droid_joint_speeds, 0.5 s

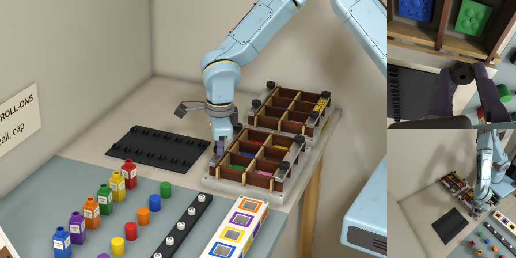R joints 9 42 46 108 -56 56 -173, 511 186 80, 0 0 -100, -58 81 0, 24. Torso joints 455. Camera -123 1366 855, 45 -75 -48, -86 -52 1

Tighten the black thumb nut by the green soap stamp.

[-0.15, -0.11, -0.25, 0.05, 0.24, -0.16, 1.15, 1.00, 0.000]
